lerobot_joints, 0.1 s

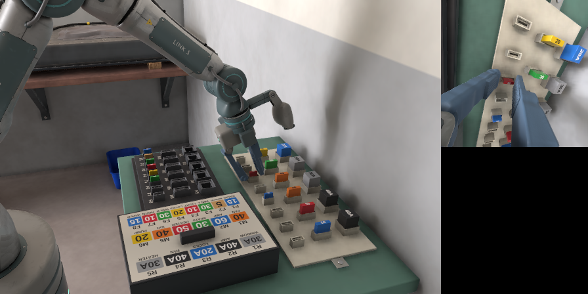R joints -17 28 102 -5 30 101, 630 177 840, 34 6 -94, 92 16 34, 28. Torso joints 20. Base. Camera 450 -644 1336, 10 88 -46, 99 -11 0
{"j1.pos": -17.4, "j2.pos": 28.1, "j3.pos": 101.9, "j4.pos": -5.1, "j5.pos": 30.0, "j6.pos": 101.4, "grip.pos": 32, "t1.pos": 19.8, "forward.pos": 0.0, "left.pos": 0.0, "turn_left.pos": 0.0}

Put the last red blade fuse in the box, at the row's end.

{"j1.pos": -17.4, "j2.pos": 28.0, "j3.pos": 102.1, "j4.pos": -5.1, "j5.pos": 29.9, "j6.pos": 101.4, "grip.pos": 32, "t1.pos": 19.8, "forward.pos": 0.0, "left.pos": 0.0, "turn_left.pos": 0.0}
